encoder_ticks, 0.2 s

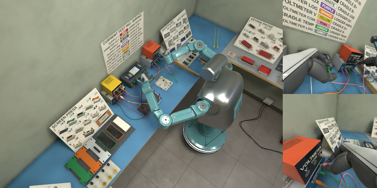R joints 137 -1 -107 70 -106 110 -11, 683 -79 152, 63 -6 -77, -10 -100 0, 0, tips 14 35 125, 16 56 126, 7 45 62. L joints 116 62 -87 98 -58 33 -138, 647 169 165, -4 -88 -47, -100 5 0, 11, tips 15 -28 125, 15 -66 125, 6 -43 74. Torso joints 92. Base. Camera 122 1046 1474, 31 -44 -85, -82 -57 -1
3602,2034,834,2846,846,3297,1926,0,14,35,125,16,56,126,7,45,62,3373,2754,1061,3164,1383,2428,481,11,15,-28,125,15,-66,125,6,-43,74,92,0,0,2048

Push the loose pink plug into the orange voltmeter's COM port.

3577,2024,850,2813,820,3315,1922,0,17,50,120,18,41,121,7,45,62,3374,2754,1061,3164,1383,2429,481,11,14,-28,124,15,-65,125,6,-43,74,91,0,0,2048
